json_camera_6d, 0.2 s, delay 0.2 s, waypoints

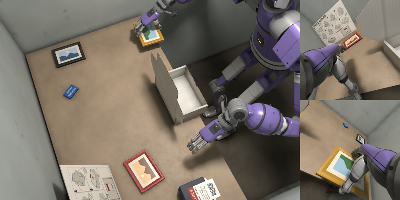R -9 -367 1527, -4 45 89, -93 30 -19, 96, tips 16 -20 119, 21 111 122, 4 111 124, -12 111 119. L 237 164 1237, -1 45 89, 84 -48 25, 96, tips 15 37 107, 21 -130 107, 4 -130 108, -13 -130 104. Base. Camera 2092, 0 -44 -90
{"right": {"position": [-0.009, -0.367, 1.527], "rotation": [0.359, 0.838, -0.411, -0.933, 0.304, -0.194], "gripper": 0.096, "thumb": [0.016, -0.020, 0.119], "index": [0.021, 0.111, 0.122], "middle": [0.004, 0.111, 0.124], "ring": [-0.012, 0.111, 0.119]}, "left": {"position": [0.237, 0.164, 1.237], "rotation": [-0.544, -0.751, 0.374, 0.839, -0.481, 0.254], "gripper": 0.096, "thumb": [0.015, 0.037, 0.107], "index": [0.021, -0.130, 0.107], "middle": [0.004, -0.130, 0.108], "ring": [-0.013, -0.130, 0.104]}, "base": [0.000, 0.000, 0.000]}

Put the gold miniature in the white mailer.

{"right": {"position": [0.036, -0.351, 1.503], "rotation": [0.346, 0.841, -0.415, -0.938, 0.301, -0.171], "gripper": 0.096, "thumb": [0.014, -0.004, 0.123], "index": [0.021, 0.097, 0.126], "middle": [0.004, 0.102, 0.125], "ring": [-0.013, 0.108, 0.120]}, "left": {"position": [0.237, 0.165, 1.238], "rotation": [-0.542, -0.752, 0.375, 0.840, -0.480, 0.253], "gripper": 0.096, "thumb": [0.015, 0.037, 0.106], "index": [0.021, -0.130, 0.107], "middle": [0.004, -0.130, 0.108], "ring": [-0.013, -0.130, 0.104]}, "base": [0.000, 0.000, 0.000]}
